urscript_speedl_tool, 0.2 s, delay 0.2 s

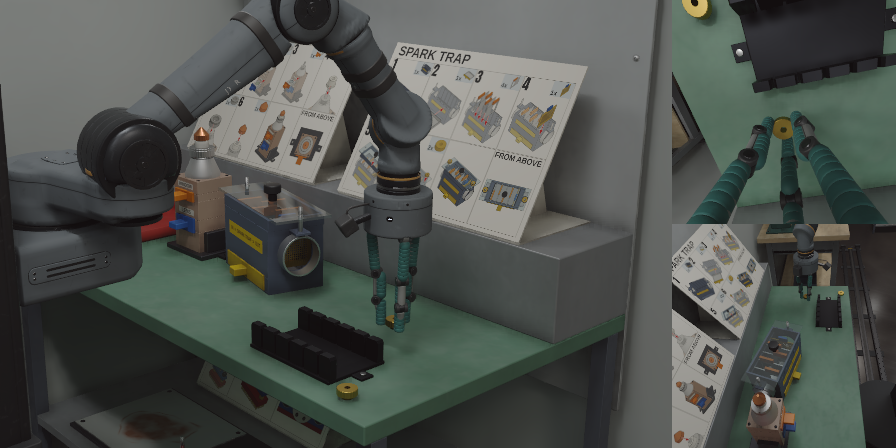R 93 572 1428, 0 100 1, -96 0 29, 27. Camera 625, 0 29 96, 100 -1 0

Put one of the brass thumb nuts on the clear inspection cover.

speedl(in_tool([-0.148, 0.168, -0.148, -0.01, -0.02, -0.15]), a=5)
rq_move(255)
